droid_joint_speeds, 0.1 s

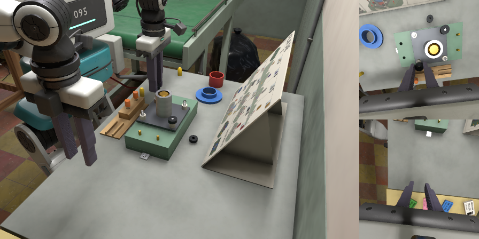R joints 133 51 -124 93 -65 91 114, 469 -321 187, 0 0 -100, 99 17 0, 35. L joints 131 18 -119 111 -56 67 86, 370 53 125, 0 0 -100, 18 -98 0, 26. Torso joints 329. Base. Camera 836 -555 577, -42 68 -61, 84 54 2

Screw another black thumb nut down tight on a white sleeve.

[0.00, 0.00, 0.00, -0.01, 0.00, 0.00, 0.00, 0.73, -0.03, -0.01, -0.02, 0.00, -0.04, -0.04, 0.01, 1.00, 0.000, 0.000, 0.000, 0.00]
